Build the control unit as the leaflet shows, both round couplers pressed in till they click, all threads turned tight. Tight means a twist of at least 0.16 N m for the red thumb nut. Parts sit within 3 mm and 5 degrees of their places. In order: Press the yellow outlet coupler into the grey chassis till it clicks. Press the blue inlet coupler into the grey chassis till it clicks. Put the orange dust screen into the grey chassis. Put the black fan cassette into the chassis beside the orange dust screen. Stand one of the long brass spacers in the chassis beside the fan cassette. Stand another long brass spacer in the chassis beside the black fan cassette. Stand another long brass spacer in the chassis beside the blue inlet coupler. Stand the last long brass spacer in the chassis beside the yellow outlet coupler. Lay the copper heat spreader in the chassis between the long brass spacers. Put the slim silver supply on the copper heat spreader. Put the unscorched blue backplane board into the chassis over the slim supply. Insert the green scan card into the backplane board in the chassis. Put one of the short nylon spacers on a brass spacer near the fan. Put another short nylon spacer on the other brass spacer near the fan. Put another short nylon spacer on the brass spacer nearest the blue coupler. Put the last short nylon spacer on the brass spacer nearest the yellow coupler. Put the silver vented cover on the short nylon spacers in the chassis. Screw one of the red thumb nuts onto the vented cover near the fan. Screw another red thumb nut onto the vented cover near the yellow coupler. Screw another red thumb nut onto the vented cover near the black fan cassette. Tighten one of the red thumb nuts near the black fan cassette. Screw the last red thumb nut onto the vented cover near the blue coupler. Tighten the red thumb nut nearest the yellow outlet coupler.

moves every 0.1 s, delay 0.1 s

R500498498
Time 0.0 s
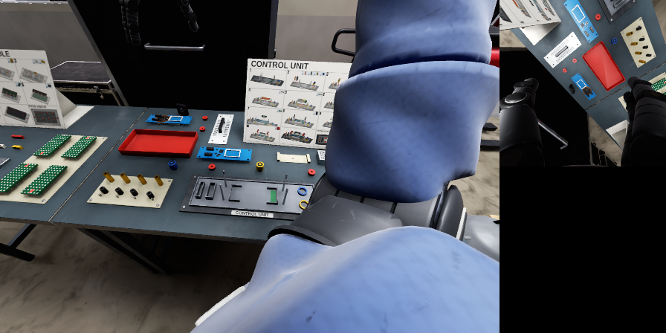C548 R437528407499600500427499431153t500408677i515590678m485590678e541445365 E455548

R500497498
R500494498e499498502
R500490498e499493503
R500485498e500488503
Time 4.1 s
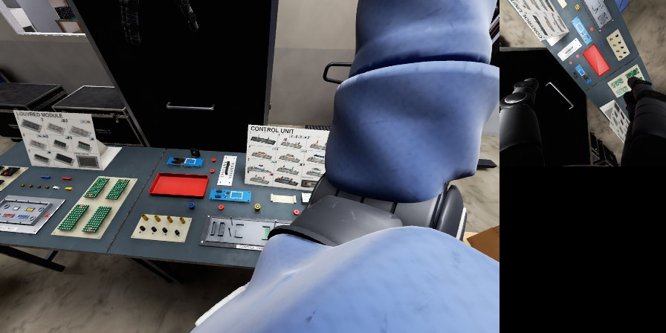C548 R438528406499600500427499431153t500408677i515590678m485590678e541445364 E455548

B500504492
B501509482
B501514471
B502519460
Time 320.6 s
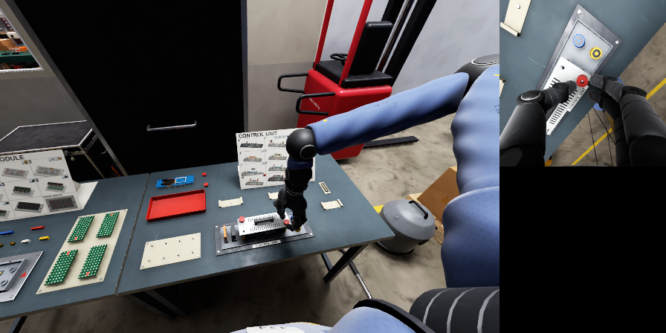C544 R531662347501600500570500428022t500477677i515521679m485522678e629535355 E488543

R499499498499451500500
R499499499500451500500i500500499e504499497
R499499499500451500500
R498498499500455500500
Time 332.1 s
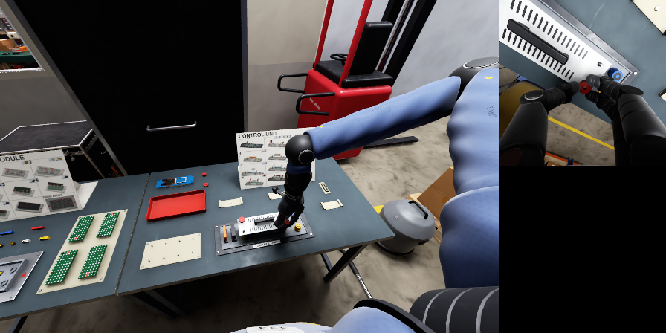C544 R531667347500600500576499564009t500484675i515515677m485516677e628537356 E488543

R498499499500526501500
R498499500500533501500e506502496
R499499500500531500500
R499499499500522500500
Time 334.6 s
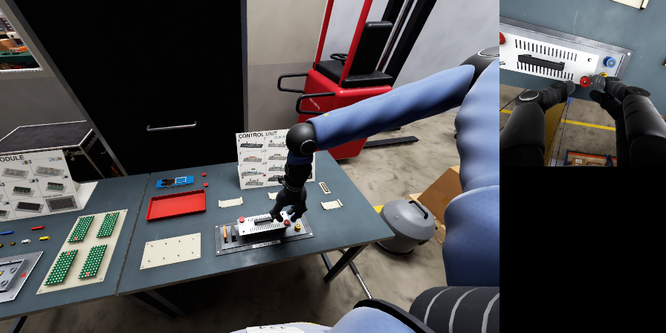C544 R529657348500600500595500532027t500475677i515524678m485524678e628531355 E488543

R456488528e461490522
R449499533500499500500e454496525
R447506535e453502524
R447508535e453506522
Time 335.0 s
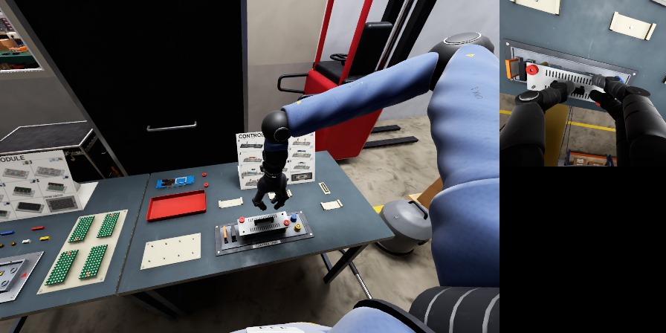C544 R512655361501600500594500533027t500475677i515524678m485524678e613527364 E488543

R447507534e453506520
R448506533
R447506534
R447507534
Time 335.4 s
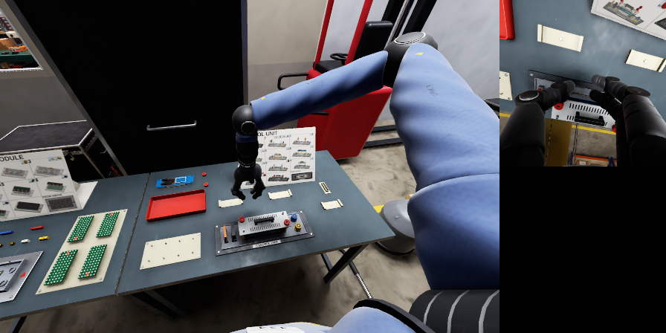C544 R490657376501600499594500533027t500475677i515524678m485524678e591528374 E488543

R447508535
R448507535e451508510
R447507535501499501500
R447507534
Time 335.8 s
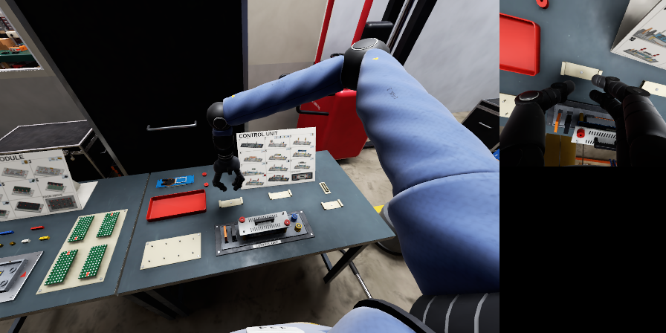C544 R466662393500600499594500534027t500475677i515524678m485524678e564532380 E488543

R447507534
R448507534
R452508532
R456510529
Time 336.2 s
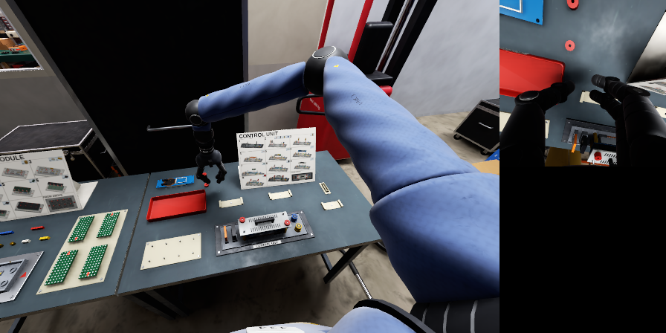C544 R447665406500600499594500534027t500475677i515524678m485524678e547536382 E488543

R466514522
R477516515
R488514509
R495510503
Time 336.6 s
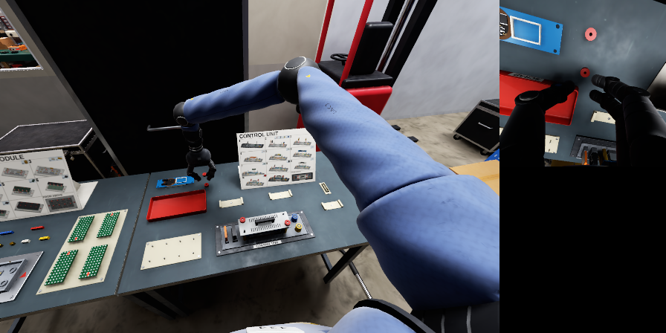C544 R435671416500600499594500534027t500475677i515524678m485524678e530541381 E488543

R499505500
hold
hold
R500505500
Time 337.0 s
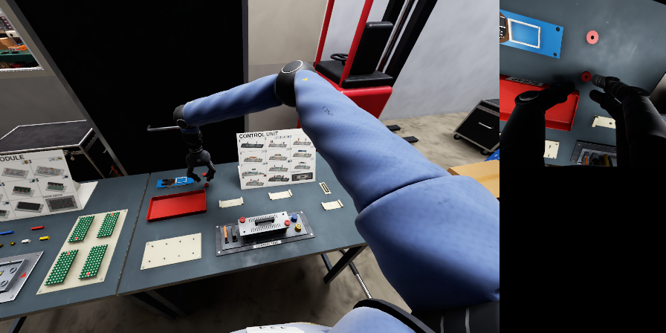C544 R434674416500600500594500534027t500475677i515524678m485524678e528544381 E488543

R500511501
R501518501
R501522501
R501522500
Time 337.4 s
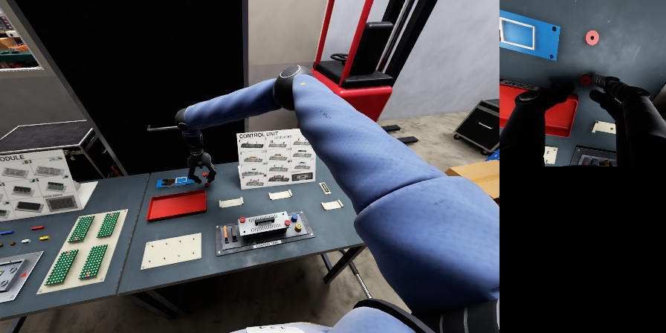C544 R435681417500600500594500534027t500475677i515524678m485524678e528548381 E488543

R500517500
R500511499
R500508498
hold
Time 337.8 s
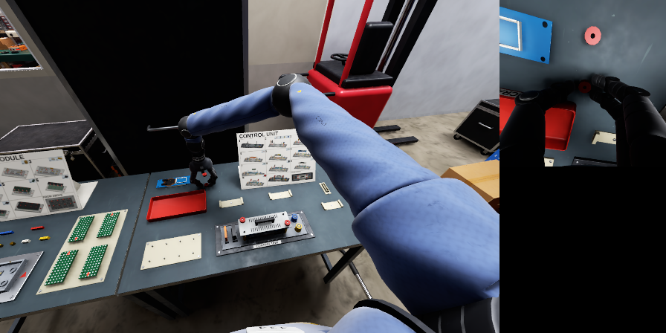C544 R435687417500600500594500534027t500475677i515524678m485524678e527552381 E488543

R499500499
Rt500504500i500497500m500496500
Rt500505500i500496500m500495500
Rt500505500m500495500
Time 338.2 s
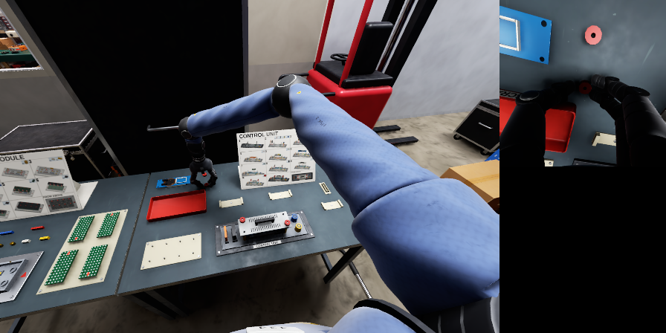C544 R435687417500600500594500534024t500477677i515523678m485522678e527552381 E488543

Rt500505500i500496500m500495500
Rt500505500i500496501m500495500
Rt500505500m500495500
Rt500500499i500495500m500500499
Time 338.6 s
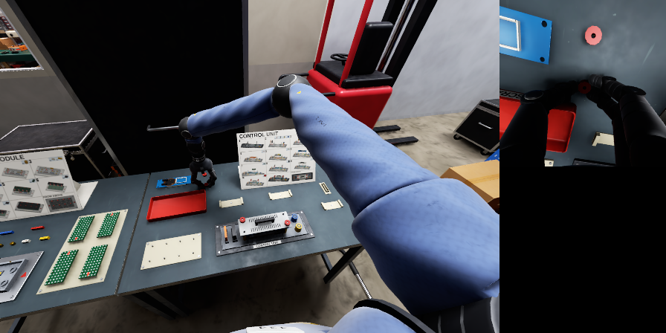C544 R435687417500600500594501534014t500481677i515519678m485517679e527552381 E488543

Rt500499499i500494499m500500499
Rt500504499i500498499m500497499
Rt500508498i500498499m500495499
Rt500510497i500497498m500493498
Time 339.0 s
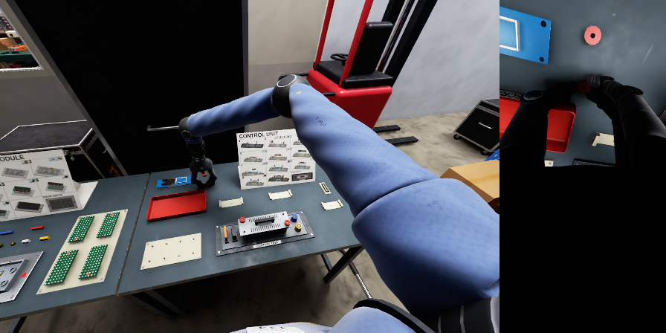C544 R435687417500600500594500534013t500481677i515516678m485517678e527552381 E488543

Rt500508497i500496498
Rt500506498m500494498
hold
Ri500496499
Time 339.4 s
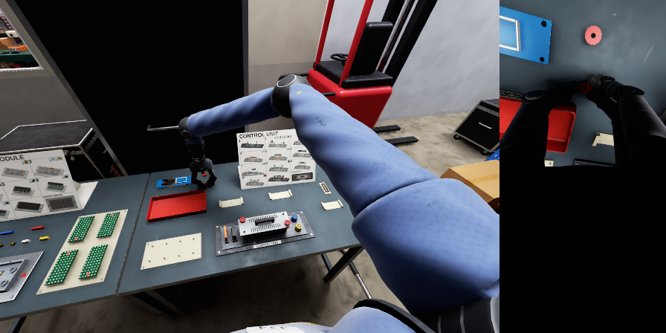C544 R435687417500600500594500534011t500483676i515517678m485517678e527552381 E488543

R500498498
R500492498500499500500
R502483495500498500500
R509473484500493500500
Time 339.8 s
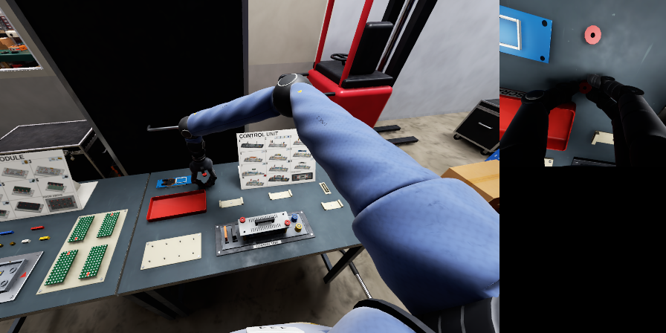C544 R435685417500600500594500535012t500483677i515517678m485517678e527552381 E488543

R518468471500486500500e523469502
R528471459500480500500i500495499m500493498e532468502
R534477450500476499500t500507497i500495498
R537482447500474499500t500508497i500494498m500492497
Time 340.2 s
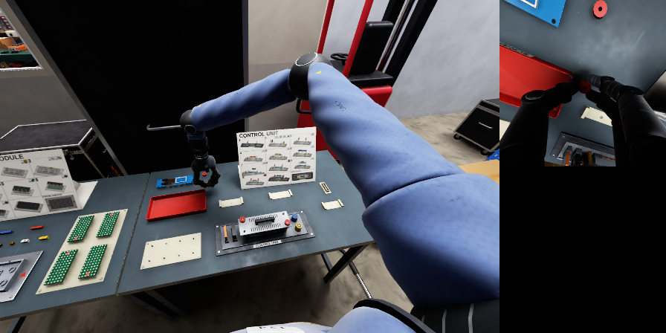C544 R446673401499600501581500558011t500483677i515517678m485516678e542536382 E488543

R537485446499474499500
R536485446498474499500
R536485446498474499500
R537484446499473499500
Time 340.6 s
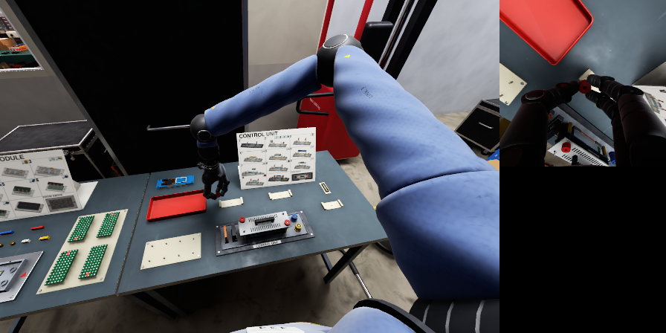C544 R458667382499600501558499581011t500483676i515516678m485516678e552529381 E488543

R537484445499473499500e528480495
R537484445499474499500e526481494
R536485446499474499500e525483494
R535487448498474499500e523487494
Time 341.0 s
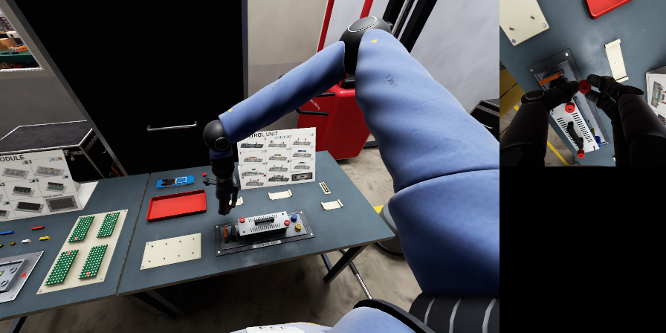C544 R475660357499600502519499598011t500483676i515516678m485516678e566519378 E488543

R532489453498477499500
R526497461499481499500
R519504471499486499500
R511509482499491499500
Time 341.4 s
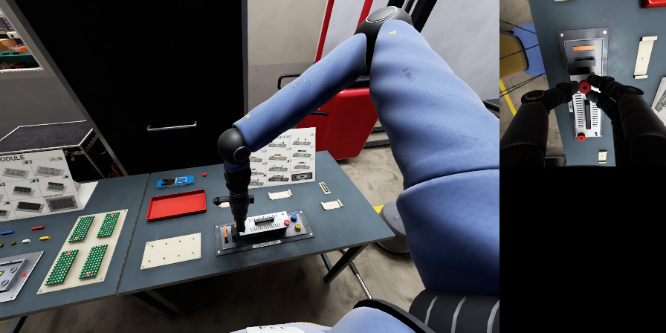C544 R485658342499600501493499600011t500483676i515516678m485516678e571517377 E488543

R504509491
R500505496
R499501498
hold
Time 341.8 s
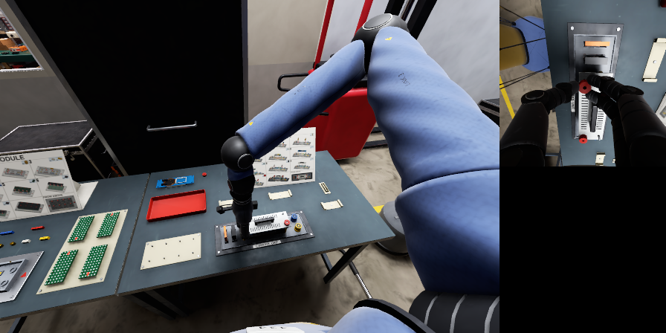C544 R488661338500600500487500599011t500483676i515516678m485516678e572520377 E488543

hold
R500502500
R500506501
R499507500
R499505499
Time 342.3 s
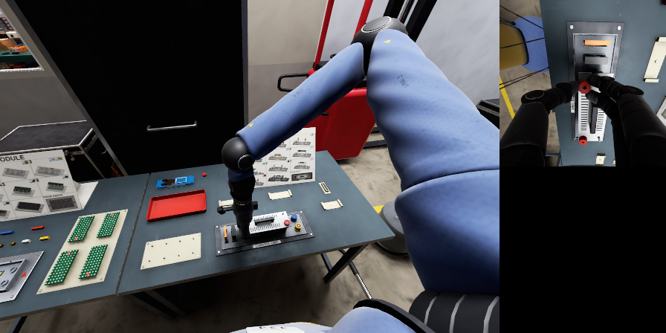C544 R488663339500600500488500599011t500483676i515516678m485516678e572521377 E488543

R499504499
R499504499e499503500
R499505498
R499504498
